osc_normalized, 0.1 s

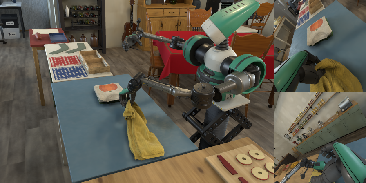R 445 -319 1182, 1 98 -18, 100 -1 0, 69, tips 15 4 124, 21 89 126, 4 89 125, -13 89 122, -27 91 109. L 550 -94 899, -3 8 -100, -24 97 8, 0, tips 21 -47 121, 22 -62 127, 3 -51 123, -12 -50 121, -27 -53 109. Base. Camera 989 1004 1596, -36 -81 -46, -92 38 4

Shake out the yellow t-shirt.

[0.000, 0.000, 0.000, 0.000, 0.000, 0.000, -0.44, 0.000, 0.000, 0.000, 0.000, 0.000, 0.000, 0.000, 0.000, 0.000, 0.000, 0.000, 0.000, 0.000, 0.000, 0.000, 0.001, -0.083, -0.079, 0.015, 0.014, 0.024, 1.00, 0.000, 0.000, 0.000, 0.000, 0.000, 0.000, 0.000, 0.000, 0.000, 0.000, 0.000, 0.000, 0.000, 0.000, 0.000, 0.000, 0.000, 0.000]
